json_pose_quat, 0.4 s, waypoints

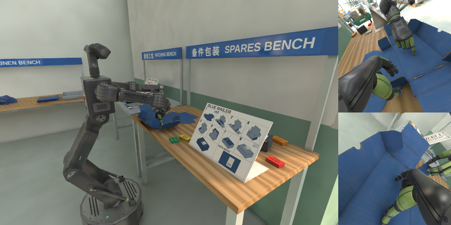R 475 -44 12, 2 6 -100, 3 100 6, 75, tips 15 -19 119, 15 98 125, 6 43 74, -10 40 66, -22 39 60. L 582 119 75, -24 -4 -97, -2 100 -3, 35, tips 15 -22 124, 24 -72 125, 7 -72 125, -10 -40 66, -21 -39 59. Base. Camera -119 -1263 543, 47 83 -31, 86 -50 -3
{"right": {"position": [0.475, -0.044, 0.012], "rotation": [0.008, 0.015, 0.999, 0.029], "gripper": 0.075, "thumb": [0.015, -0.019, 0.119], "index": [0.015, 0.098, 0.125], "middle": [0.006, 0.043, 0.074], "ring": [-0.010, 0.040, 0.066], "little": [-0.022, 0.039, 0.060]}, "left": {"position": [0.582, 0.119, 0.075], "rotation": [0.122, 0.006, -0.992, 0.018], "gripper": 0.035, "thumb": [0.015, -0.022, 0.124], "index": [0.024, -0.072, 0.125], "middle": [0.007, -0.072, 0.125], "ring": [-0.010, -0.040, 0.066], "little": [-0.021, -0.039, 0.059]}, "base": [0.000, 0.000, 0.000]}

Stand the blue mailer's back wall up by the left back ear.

{"right": {"position": [0.470, -0.046, -0.003], "rotation": [0.001, 0.013, 1.000, 0.013], "gripper": 0.060, "thumb": [0.017, -0.016, 0.120], "index": [0.017, 0.094, 0.126], "middle": [0.006, 0.044, 0.074], "little": [-0.021, 0.039, 0.060]}, "left": {"position": [0.583, 0.120, 0.075], "rotation": [0.122, 0.007, -0.992, 0.018], "gripper": 0.026, "thumb": [0.015, -0.027, 0.124], "index": [0.024, -0.068, 0.125], "middle": [0.007, -0.067, 0.125], "ring": [-0.010, -0.041, 0.066], "little": [-0.021, -0.039, 0.060]}}
